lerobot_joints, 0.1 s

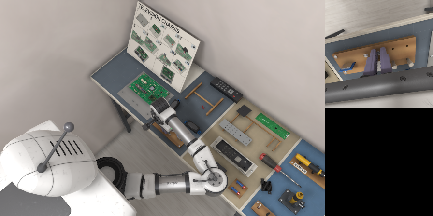R joints 51 87 -88 133 -91 94 -97, 578 95 27, 0 0 -100, 1 100 0, 8. Torso joints 548. Base. Camera 245 -395 1282, 28 41 -87, 70 -71 -10
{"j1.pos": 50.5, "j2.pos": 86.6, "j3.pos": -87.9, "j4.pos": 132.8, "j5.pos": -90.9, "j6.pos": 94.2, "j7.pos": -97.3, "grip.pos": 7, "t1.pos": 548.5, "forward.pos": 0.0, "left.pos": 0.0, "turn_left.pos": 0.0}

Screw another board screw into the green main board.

{"j1.pos": 49.9, "j2.pos": 87.4, "j3.pos": -86.3, "j4.pos": 132.4, "j5.pos": -89.2, "j6.pos": 94.8, "j7.pos": -97.5, "grip.pos": 0, "t1.pos": 548.6, "forward.pos": 0.0, "left.pos": 0.0, "turn_left.pos": 0.0}
